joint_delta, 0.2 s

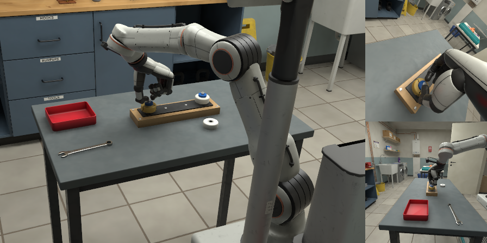R joints -24 26 79 -66 93 72, 682 129 73, 0 0 -100, 39 -92 0, 2, tips 24 50 155, 26 84 157, 9 62 105, -14 57 93, -30 56 84. Torso joints 376. Camera -655 621 791, 79 -37 -49, -39 -92 6

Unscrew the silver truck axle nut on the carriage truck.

R498583376438697523498t500502500i500494500m500500500r500500500l501500500
